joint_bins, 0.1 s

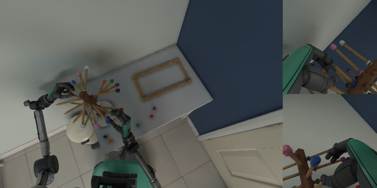R joints 5 19 -34 111 34 32 30, 466 8 257, 55 81 21, 46 -50 74, 36, tips 15 22 125, 24 72 125, 6 72 125, -10 41 64, -21 39 60. L joints 35 18 15 69 113 -79 -4, 575 236 260, -14 -99 9, -94 10 -32, 14, tips 15 -32 125, 24 -61 126, 6 -61 125, -10 -41 64, -21 -39 60. Torso joints 237. Base. Camera 296 -165 1079, 34 3 -94, 7 -100 -1

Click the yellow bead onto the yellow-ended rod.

128 129 128 128 128 128 129 95 128 128 128 128 128 128 128 128 128 128 128 128 128 128 128 128 128 128 128 128 128 128 37 128 128 128 128 128 128 128 128 128 128 128 128 128 128 128 128 128 128 128
